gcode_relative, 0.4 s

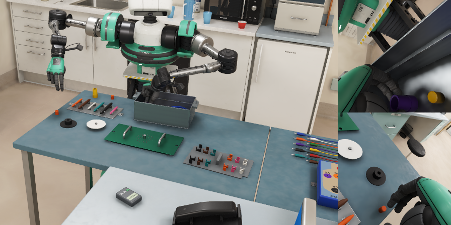R 448 -330 972, -1 0 -100, 97 26 0, 25, tips 15 27 125, 24 67 126, 6 66 125, -10 40 66, -21 39 60. L 364 79 899, 12 -32 -94, 94 33 1, 19, tips 15 -29 125, 24 -64 125, 6 -62 126, -10 -42 56, -22 -42 51. Base. Camera 2094 465 1750, -88 -14 -45, -19 98 6

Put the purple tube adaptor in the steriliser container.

T1 G91 G1 X0.0 Y0.0 Z0.0 A0.0 B0.0 C0.0 S24.8
T2 G91 G1 X0.0 Y0.0 Z-3.5 A0.0 B0.0 C0.0 S25.6
T2 M100 (thumb) -1.6 18.8 4.3
T2 M100 (index) 1.2 -10.3 1.9
T2 M100 (middle) 0.3 -10.6 3.4
